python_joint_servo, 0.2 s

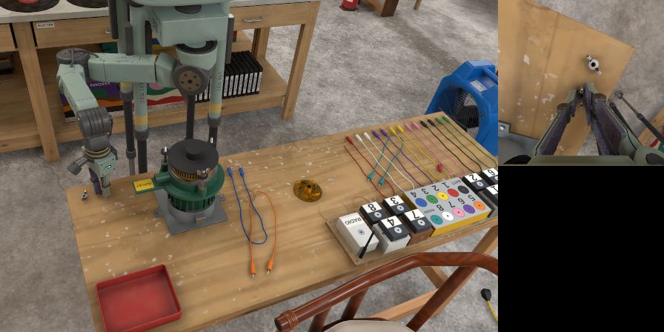R joints 120 85 -82 125 -89 100 74, 434 -333 20, 0 1 -100, -93 -36 0, 13. Torso joints 613. Base. Camera 1357 -430 998, -62 38 -69, 41 90 13
arm.servo_j([2.089, 1.481, -1.425, 2.181, -1.555, 1.743, 1.293])
arm.gripper.move(0.013)
torso.move(0.613)
base.move(0.000, 0.000, 0.000)

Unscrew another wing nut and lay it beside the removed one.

arm.servo_j([2.088, 1.478, -1.429, 2.182, -1.563, 1.745, 1.295])
arm.gripper.move(0.038)
